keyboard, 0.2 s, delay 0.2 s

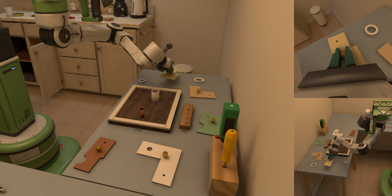R 129 486 1217, 44 67 60, 80 0 -59, 17. Base. Camera 560, 0 48 88, 100 0 0

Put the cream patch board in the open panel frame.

> a4 r3 s32 e14 x16
